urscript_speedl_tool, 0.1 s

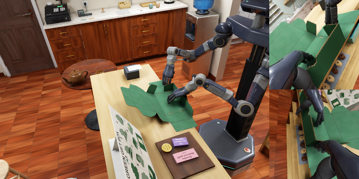R 217 874 1248, 5 99 12, -40 13 -91, 96, tips 15 -12 123, 21 106 124, 4 106 125, -12 107 122, -27 104 103. L 240 902 1046, -6 100 1, 97 6 -22, 96, tips 15 10 123, 21 -106 124, 4 -109 124, -13 -107 122, -28 -104 102. Base. Camera 914, -4 60 80, 100 7 0

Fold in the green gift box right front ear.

speedl(in_tool([0.084, 0.087, -0.001, -0.33, 0.00, -0.08]), a=5) # right
rq_move(0) # right
set_thumb([0.000, 0.000, 0.000]) # right
set_index([0.000, 0.000, 0.000]) # right
set_middle([0.000, 0.000, 0.000]) # right
set_ring([0.000, 0.000, 0.000]) # right
set_little([0.000, 0.000, 0.000]) # right
speedl(in_tool([0.000, 0.000, 0.000, 0.00, 0.00, 0.00]), a=5) # left
rq_move(17) # left
set_thumb([0.000, 0.000, 0.000]) # left
set_index([0.000, 0.000, 0.000]) # left
set_middle([0.000, 0.000, 0.000]) # left
set_ring([0.000, 0.000, 0.000]) # left
set_little([0.000, 0.000, 0.000]) # left
set_base([0.000, 0.000, 0.00])
